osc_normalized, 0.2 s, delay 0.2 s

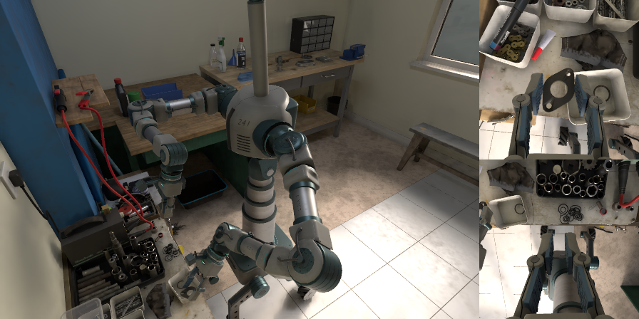R 420 71 249, 26 3 -97, 9 -100 0, 14. L 431 275 85, 69 8 -72, 12 -99 1, 39. Base. Camera 512 778 924, -38 -73 -57, -88 47 -1

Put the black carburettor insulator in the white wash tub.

[-0.022, -0.149, 0.157, -0.005, 0.128, -0.049, 0.71, -0.005, -0.130, -0.003, -0.002, 0.024, 0.068, 0.38, 0.000, 0.000, 0.000]
